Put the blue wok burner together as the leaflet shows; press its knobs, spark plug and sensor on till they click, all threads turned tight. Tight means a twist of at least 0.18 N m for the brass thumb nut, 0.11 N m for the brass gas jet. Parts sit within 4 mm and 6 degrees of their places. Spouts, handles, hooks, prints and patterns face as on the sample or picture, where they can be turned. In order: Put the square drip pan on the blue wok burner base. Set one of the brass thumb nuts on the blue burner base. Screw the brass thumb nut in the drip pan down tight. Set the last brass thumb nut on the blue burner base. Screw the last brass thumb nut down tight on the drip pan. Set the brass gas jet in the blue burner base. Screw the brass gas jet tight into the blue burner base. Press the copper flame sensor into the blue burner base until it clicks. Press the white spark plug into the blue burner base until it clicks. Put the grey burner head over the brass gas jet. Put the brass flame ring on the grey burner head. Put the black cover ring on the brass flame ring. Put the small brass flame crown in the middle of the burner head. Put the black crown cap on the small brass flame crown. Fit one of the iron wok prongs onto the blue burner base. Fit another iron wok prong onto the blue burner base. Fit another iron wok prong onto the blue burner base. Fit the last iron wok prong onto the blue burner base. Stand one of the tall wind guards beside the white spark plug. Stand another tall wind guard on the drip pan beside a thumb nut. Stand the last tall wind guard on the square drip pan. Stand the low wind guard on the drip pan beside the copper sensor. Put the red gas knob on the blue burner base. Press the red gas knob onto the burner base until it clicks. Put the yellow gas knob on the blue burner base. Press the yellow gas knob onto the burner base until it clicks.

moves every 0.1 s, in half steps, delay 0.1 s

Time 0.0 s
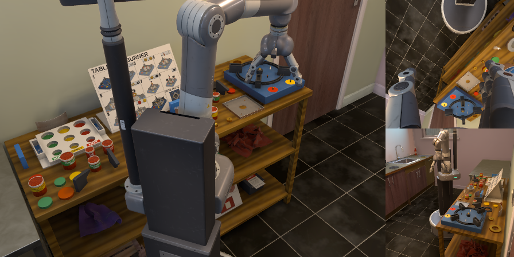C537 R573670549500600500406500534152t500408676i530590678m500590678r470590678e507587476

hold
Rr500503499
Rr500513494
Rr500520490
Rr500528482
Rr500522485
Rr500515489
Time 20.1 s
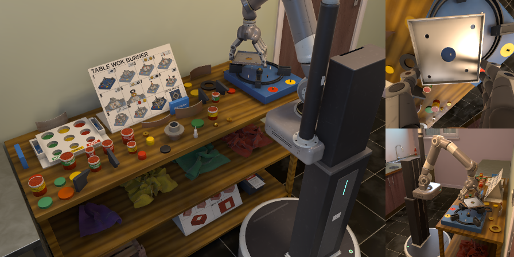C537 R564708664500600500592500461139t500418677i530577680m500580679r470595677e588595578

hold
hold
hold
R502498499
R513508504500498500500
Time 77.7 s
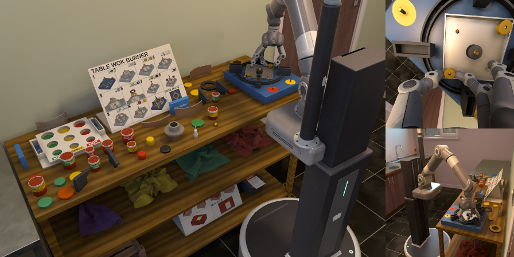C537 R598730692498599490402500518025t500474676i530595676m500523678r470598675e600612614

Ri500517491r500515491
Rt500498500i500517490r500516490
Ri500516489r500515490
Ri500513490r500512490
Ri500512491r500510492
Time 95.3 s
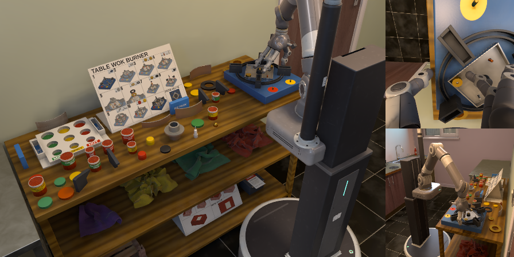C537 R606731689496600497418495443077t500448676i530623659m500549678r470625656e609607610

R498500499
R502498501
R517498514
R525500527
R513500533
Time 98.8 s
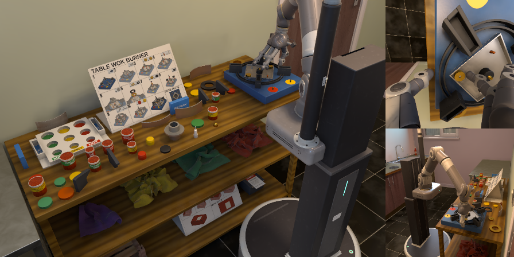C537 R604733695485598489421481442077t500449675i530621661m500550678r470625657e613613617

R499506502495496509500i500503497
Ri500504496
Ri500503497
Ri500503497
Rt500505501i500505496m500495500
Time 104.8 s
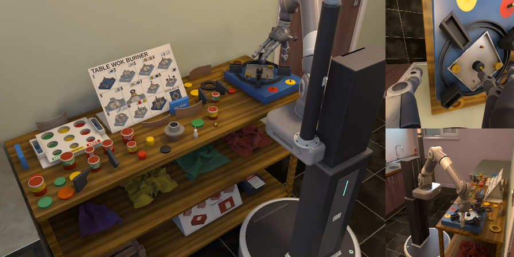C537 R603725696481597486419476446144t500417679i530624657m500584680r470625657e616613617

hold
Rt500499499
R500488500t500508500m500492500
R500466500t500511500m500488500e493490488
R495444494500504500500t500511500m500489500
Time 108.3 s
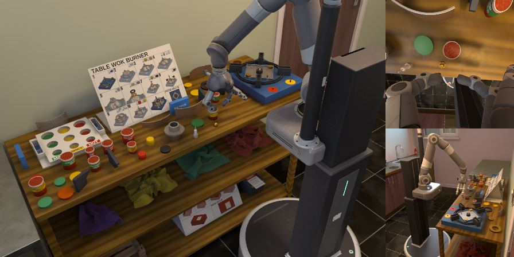C537 R523730588500600499584500554031t500471658i530625657m500526660r470625657e588591560

R493534489499508502500
R501516498
hold
hold
hold
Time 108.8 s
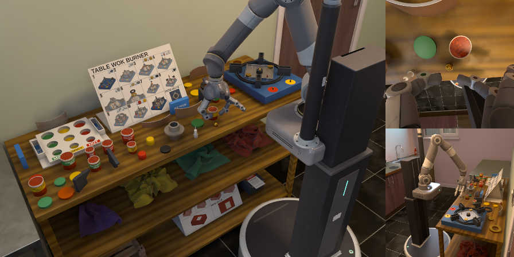C537 R521737584500600499589500545031t500471658i530625657m500526660r470625657e582594560

R499514502502502501500
R501530502
R501540502
R499544502
R500538500
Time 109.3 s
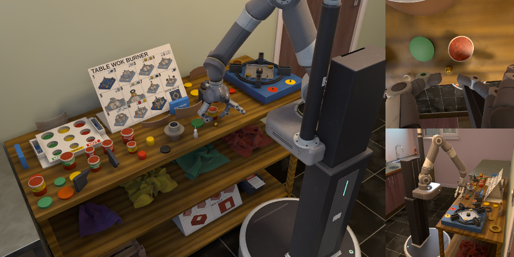C537 R521742585500600500590500544031t500471658i530625657m500526660r470625657e578595561

R500526500
R500512500
hold
hold
Rt500505500m500496500
Rm500495500
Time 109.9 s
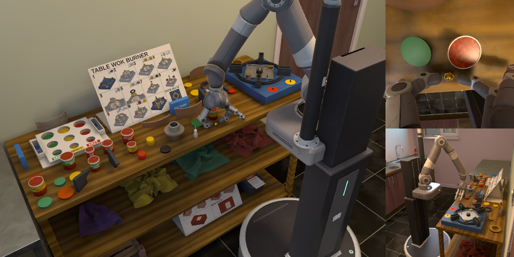C537 R521748585500600500590500544031t500471658i530625657m500526660r470625657e573598563

Rt500505500
Rt500504500m500495500
Rm500495500
Rt500503500
Rt500503500m500495500
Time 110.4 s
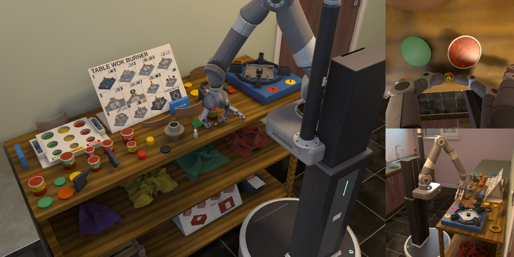C537 R521748585500600500590500544019t500477658i530625657m500519660r470625657e573598563

Rt500504500m500495500
Rt500499499m500500501
Rt500502498i500499501m500497498r500498502
Rt500504497i500495504m500493496r500493506
Rt500506497i500491508m500491495
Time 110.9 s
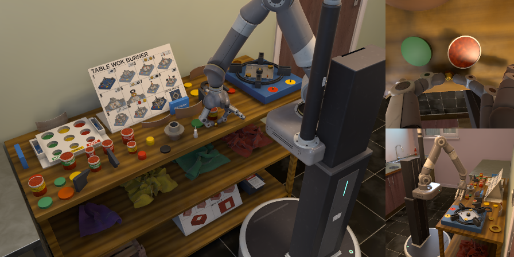C537 R521748585500600500590500544015t500478658i530625657m500516661r470625657e573598563

Rm500491495r500492506
Rt500507497i500492506m500490495r500492506
Ri500492506r500492506
Ri500492506r500492505
Ri500492505r500492505
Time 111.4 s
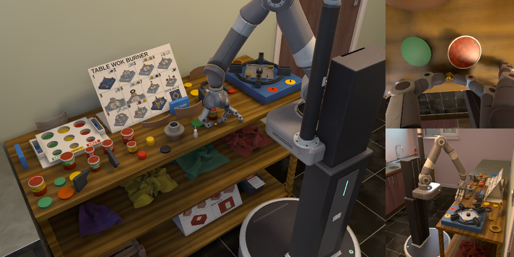C537 R521748585500600500590500544014t500478658i530613666m500516660r470613666e573598563

R500496500i500495503m500489495r500492505
R500478500i500498501r500492505
R500456500i500496502r500492505
R502432501i500495503r500494503
R503418505500498500500
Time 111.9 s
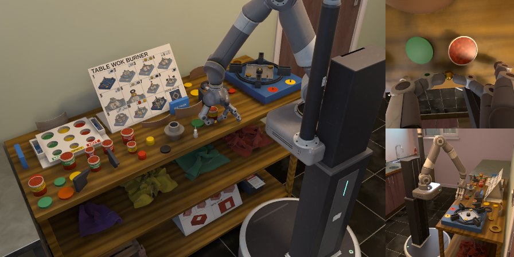C537 R521743585500600500590500544014t500478658i530606671m500516660r470602673e577596562

R513418521500488500500i500496502r500497501
R525428541501476498500r500497501
R538450562499466498500
R546470577498458499500i500498501r500498501
R550484584500454500500
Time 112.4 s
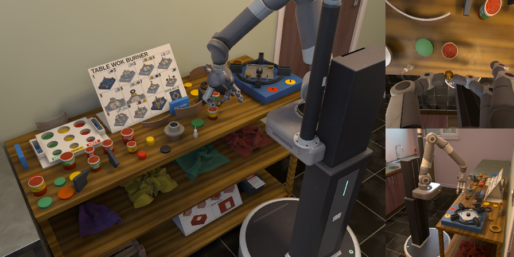C537 R526724593500600500581500558014t500478658i530600674m500516661r470596676e593590559

R551492585501454498500i500497501
R551494585501454498500
R551494585500452500500
R551494585500452500500i500497501m500489494
R552494583502454499500
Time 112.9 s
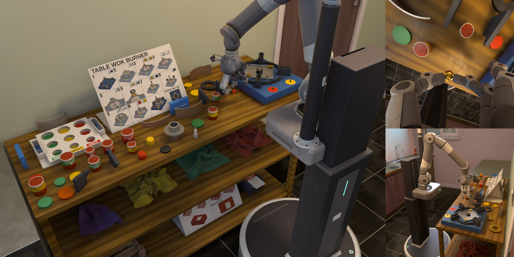C537 R539721614500600500552500585014t500478658i530597675m500516661r470595676e597590564

R550494582502454499500
R550492584500452500500
R551492585500452500500
R551494585502454499500
R552494583502454499500
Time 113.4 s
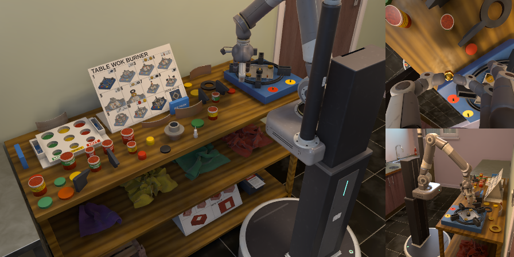C537 R555719639499600499505501600014t500478658i530594676m500516660r470595676e597591572

R550494582500454500500
R550494584500454500500
R551494585502452499500
R552494583502452499500e494518546
R550498582500454500500
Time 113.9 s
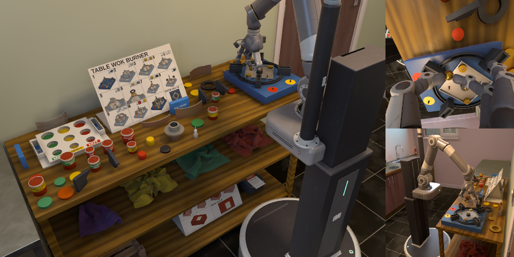C537 R570717662500600500462500592014t500478658i530594676m500516660r470595676e597595583

R545510579500458500500
R542522569502462501500
R528532544502474501500
R513536519502488501500
R503524505
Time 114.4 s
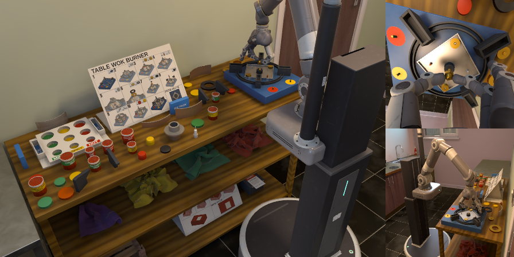C537 R582721680500600499431500572014t500478658i530594676m500516660r470595676e597601598

hold
hold
hold
R500500500
R500504500501500498500
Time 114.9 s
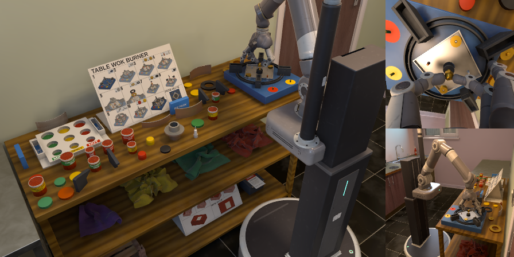C537 R582724681499600500430500571014t500478658i530594676m500516660r470595676e597602599

R500508500
R500510500501500498500
R502510501
R501510498
R501510498
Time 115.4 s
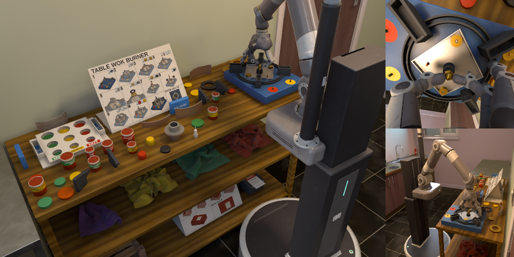C537 R582727681501600500430500571014t500478658i530594676m500516660r470595676e596603600

R500510500
R500510500
R500506500
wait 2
Rt500503499m500494497
R500502500t500501500m500499500
R500500500t500498500m500502500
R500498500t500497500m500503500
R500494500t500495500m500505500
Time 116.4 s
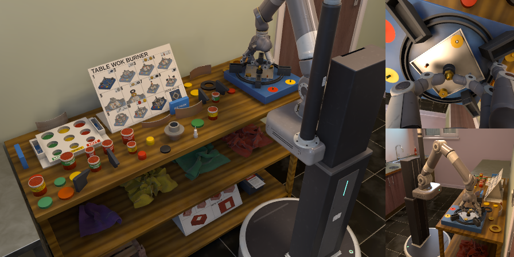C537 R582728681501600500430500571015t500478658i530594676m500516661r470595676e596603601

R500490500t500495500i500514493m500508500r500513493
R500482500i500517491m500506500r500517491
R500476500t500499500i500517490r500521487
R500472500i500516489r500516489
R500470500498500501500i500514489r500513490
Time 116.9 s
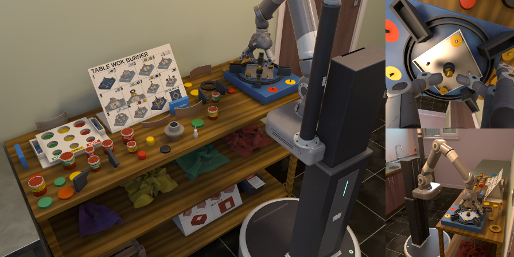C537 R582725681501600500430500571028t500473658i530609669m500524661r470610668e597602599

R500472500i500511491r500509493
R502478501
R500488500r500502498
Rr500501499
hold
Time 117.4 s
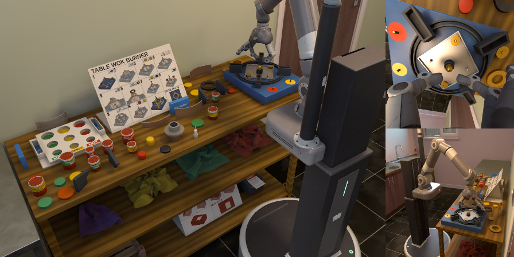C537 R582718681500600499430500571028t500473658i530624657m500525661r470624658e598601597

Ri500501500r500503497
hold
Rt500492507i500496504m500508506r500498501
Rt500475517i500484512m500528517r500487509
Rt500450520i500476517m500551519r500482513
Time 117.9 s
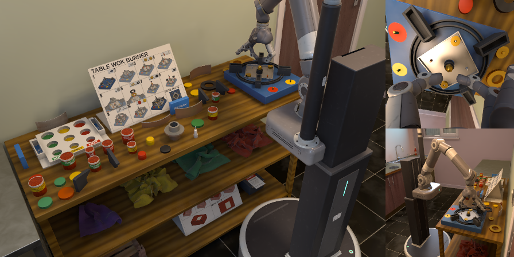C537 R582718681500600499430501571028t500473659i530625657m500525661r470622659e598601597

Rt500447512i500474516m500556510r500477513
Rt500459503i500479511m500539501r500486507
Rt500476497r500494502
Rt500487497m500507499r500502498
hold
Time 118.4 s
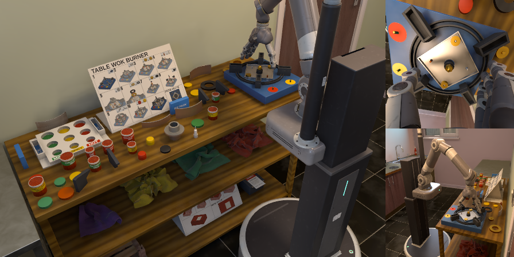C537 R582718681500600499430501571150t500414678i530593677m500588678r470590680e598601597

R500500500500496500500t500502499i500495500m500496500r500497497
R500500500500480500500t500511499i500487500m500488500r500490497
R500500500500464500500i500488500
R500500500499456502500t500510499i500488500m500490499r500495497
R502500501499454502500t500508500i500488500m500489500r500491499
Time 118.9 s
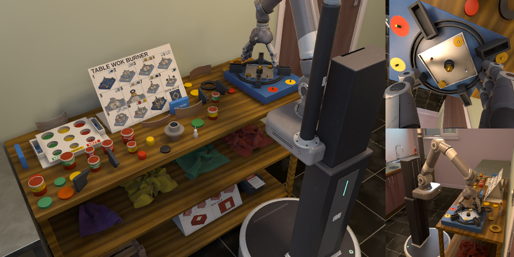C537 R582718681500600499420501560139t500418676i530580678m500580679r470579679e599601597

R500500500500454500500t500507500i500488500m500489500r500489500
R500500500500456500500t500506500i500488500m500488500r500488500
R500500500500456500500t500507500i500488500m500489500r500488500
R502498501500456500500t500507500i500488500m500489500r500488500
R500498500500456500500t500508500i500488500m500488500r500488500
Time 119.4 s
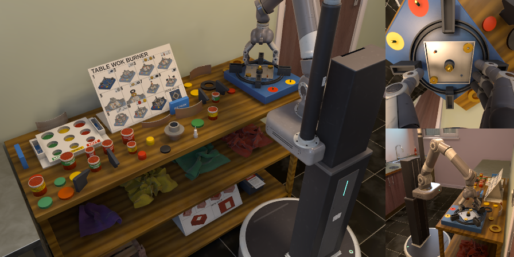C537 R582719681500600499402500521113t500427676i530563678m500564678r470565678e601601598

R498500499500456500500t500509500i500488500m500488500r500488500
R500500500500454500500t500510500i500488500m500488500r500488500
R500500500499454502500t500510500i500488500m500488500r500488500
R500500500499456502500t500511500i500488500m500488500r500488500
R500500500500456500500t500511500i500488500m500488500r500488500
